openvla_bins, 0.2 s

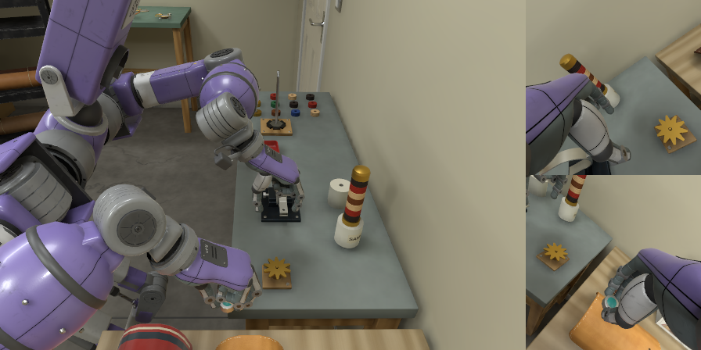R -55 191 553, -2 81 58, 99 -8 14, 17, tips 15 31 124, 24 62 125, 6 63 125, -10 43 55. L 30 64 741, -2 80 60, -100 1 -5, 38, tips 15 -10 125, 15 -83 126, 6 -43 74, -10 -40 66. Base. Camera 629, 2 -81 -59

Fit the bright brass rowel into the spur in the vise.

128 128 128 129 128 128 5 128 128 128 128 128 128 128 128 128 128 128 128 129 164 122 127 130 131 102 128 128 128 128 128 128 128 128 128 128 128 128 128 128 128
